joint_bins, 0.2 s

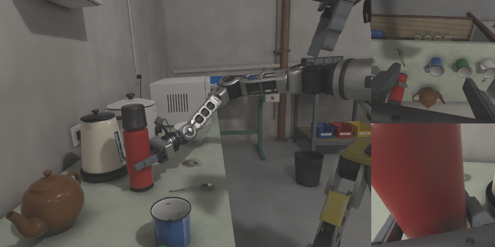R joints 81 69 -109 77 -46 -20 -36, 629 -498 92, 97 -9 -22, -9 -100 0, 72. L joints 154 0 -128 70 -23 73 172, 441 -48 395, 25 -21 -94, 82 57 9, 96. Torso joints 306. Camera 931 154 384, -60 -76 -25, -77 63 -6

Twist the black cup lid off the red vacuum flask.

129 129 128 129 130 129 126 145 128 128 128 128 128 128 128 222 128
